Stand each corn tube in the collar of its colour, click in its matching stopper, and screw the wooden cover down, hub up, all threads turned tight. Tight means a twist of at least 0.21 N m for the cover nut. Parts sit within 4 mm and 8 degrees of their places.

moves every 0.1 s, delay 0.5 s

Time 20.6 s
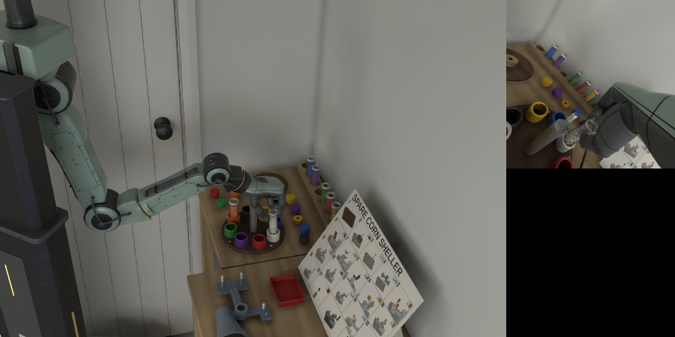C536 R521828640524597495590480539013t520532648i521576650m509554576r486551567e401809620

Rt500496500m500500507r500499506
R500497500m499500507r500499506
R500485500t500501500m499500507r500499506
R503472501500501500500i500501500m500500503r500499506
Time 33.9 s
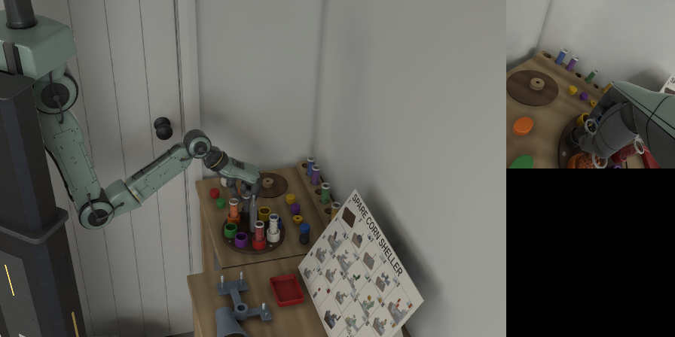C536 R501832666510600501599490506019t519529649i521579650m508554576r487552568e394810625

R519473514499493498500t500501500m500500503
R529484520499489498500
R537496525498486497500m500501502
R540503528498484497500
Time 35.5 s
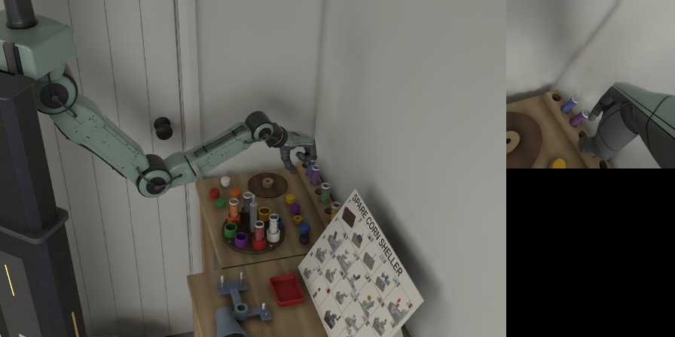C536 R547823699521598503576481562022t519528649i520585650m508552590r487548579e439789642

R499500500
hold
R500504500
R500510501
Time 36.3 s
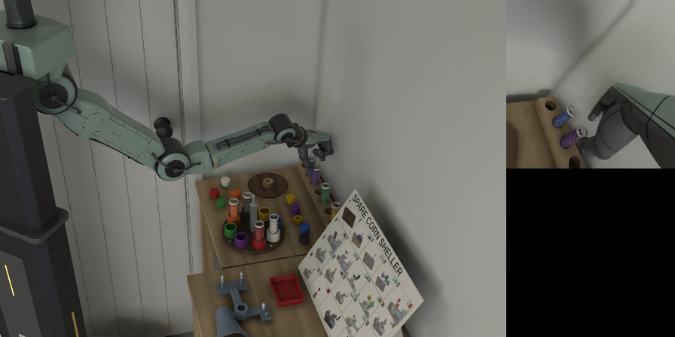C536 R557826705524597505567479572022t519528649i520585650m508552590r487548579e447782645

Rt500504500i501495500
Rt500504500i501495500
Rt500502499i500497499
Rt501509497i501492497m500500497r500501498
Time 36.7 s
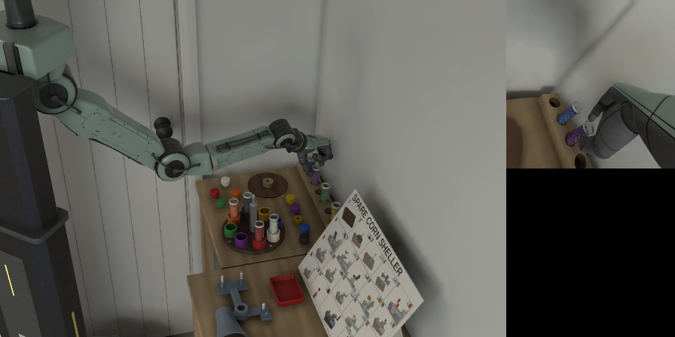C536 R557832705524597505567480572017t519531649i520582650m508552590r487548579e447782645

R500493500t502515496i502486496m500499496r500500496
R499479499t502517496i502485496
R495472492500501500500m500500496r500500497
R488478477500503500500m500500496r500500497
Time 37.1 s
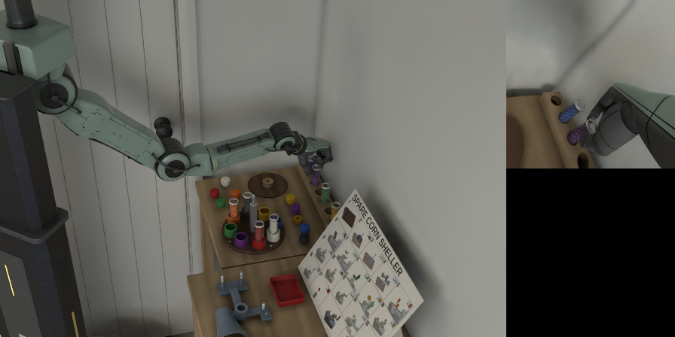C536 R557833705524597505567480572012t519534649i521578650m508552590r487548579e447782645

R482485465500505500500m500500496r500500497
R479488459500506500500m500500496r500501497
R477490457500506501500m500500496r500501497
R477490457500506501500
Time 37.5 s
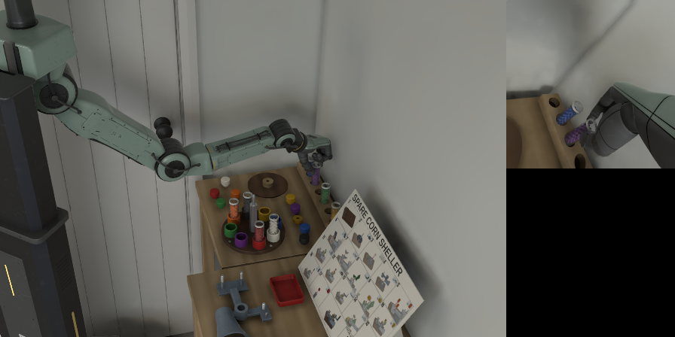C536 R557827705524597505567479572010t520535648i521577650m508552586r487548576e446783644

R477490457500506501500m500501497r500501497
R477491456499506501500
R477491456499506501500
R477490457500507501500m500501498r500502499
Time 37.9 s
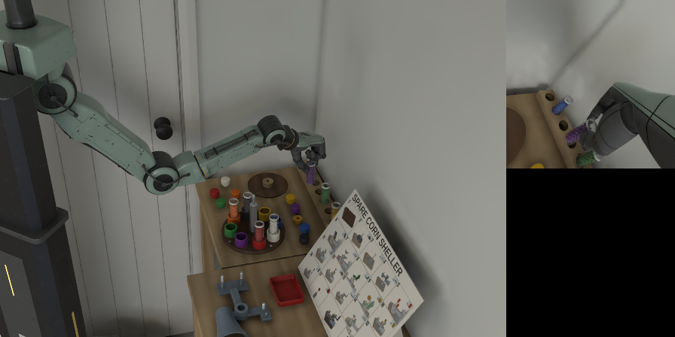C536 R549820689525597504572478566010t520536649i521577650m508552581r487549572e435793636

R475490458500507501500
R472490459499506501500
R468490462499506501500
R464491467499506501500
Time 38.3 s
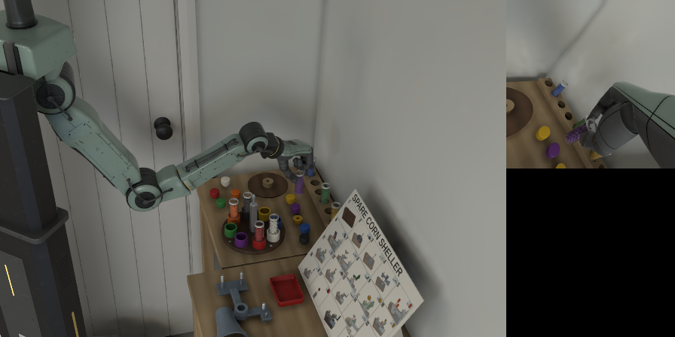C536 R537815668525597502578478558010t520536649i521577650m508553577r487550568e425800628

R461491471499506501500
R458491476499506501500
R457495479500506501500
R460505483500506501500
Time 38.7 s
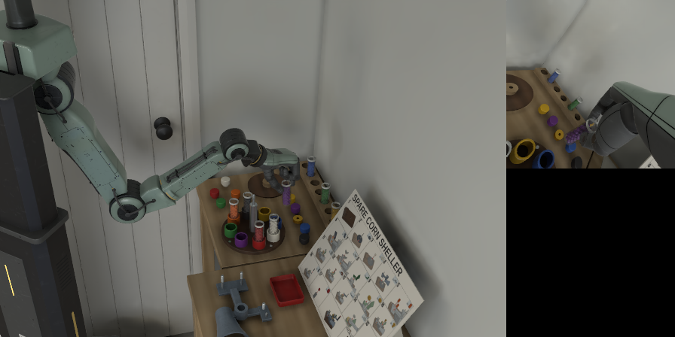C536 R525810650525597499584478550011t520536649i521577650m508554575r487552568e414805622

R468516487499505501500
R480526493
R490532497
R497532498
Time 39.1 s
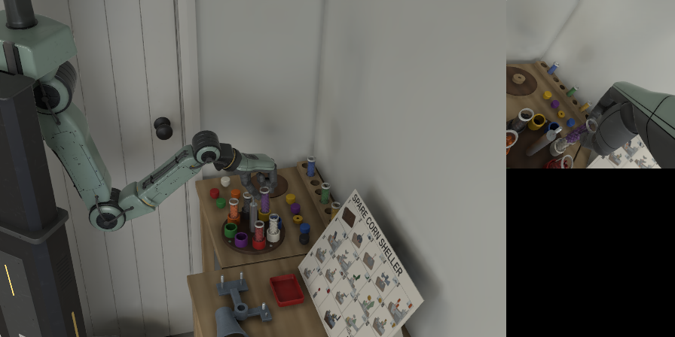C536 R509806639525597497588478543011t520536649i521577650m508554575r487552568e399809619

R500525499
R500513500
hold
hold
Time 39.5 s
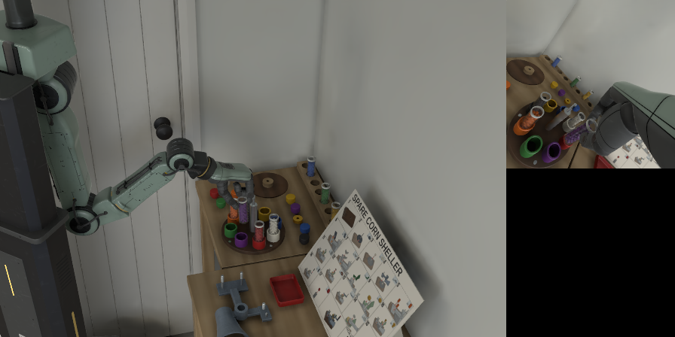C536 R497815634525597495590479538011t520536649i521577650m508554575r487552568e383811619

hold
R500500500
R500501500
R499505500
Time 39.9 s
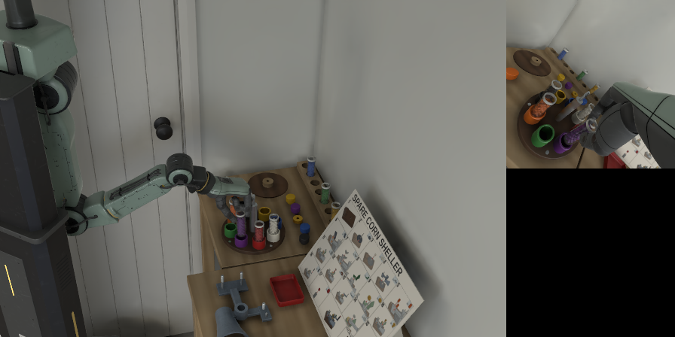C536 R496823634524597495590480539011t520536649i521577650m508554575r487552568e380811619

R499509500t501510497i502490497
R499511500t500502499i500498499
R499513500t500499500i500501500
R500515500
R500514500t500499500i500501500
hold
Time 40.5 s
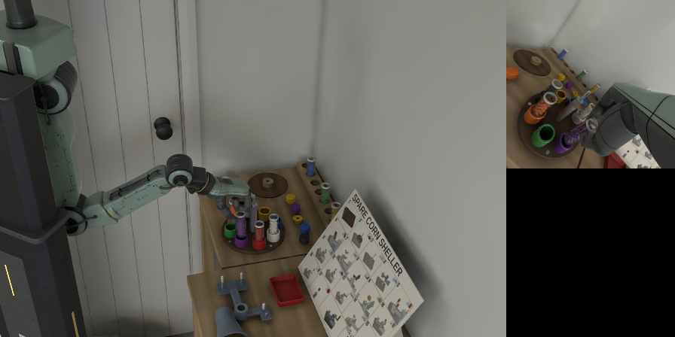C536 R496825634524597495590480539011t520536649i521577650m508554575r487552568e378810618

R500502500t500497500i499503500
R500500500t500494500i499506500m500499505r500498504
Rm500499507r500497507
R500495500t500497500i500502500m500501508r500497508
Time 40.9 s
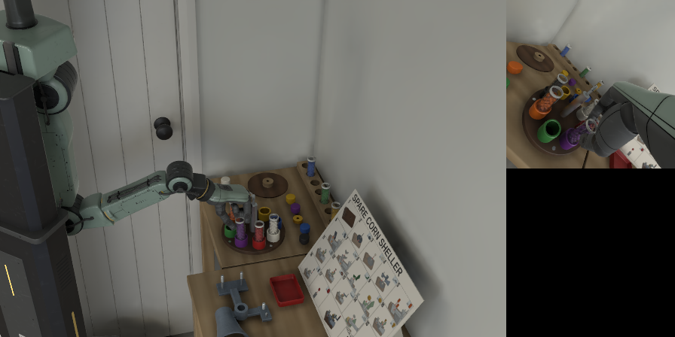C536 R496831634524597495590480539014t519534649i521579650m508554575r487552568e376810618

R500482500m500500507r500499506
R505471502m500500503r500499505
R518470508500497500500m500500503
R530477514500495500500m499500503r500500502
